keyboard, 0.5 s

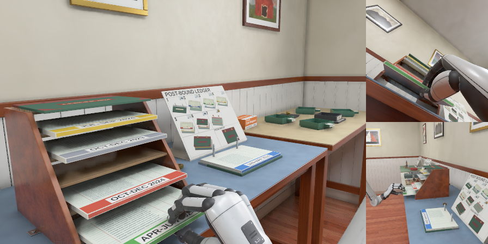R -24 288 532, -72 19 67, -14 -98 13, 3, tips 19 40 179, 29 63 168, 7 64 164, -16 68 165, -39 81 155. Base. Camera 351, 0 18 98, 100 2 0

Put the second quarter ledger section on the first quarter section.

> d81 r4 s72 i4 j4 x3
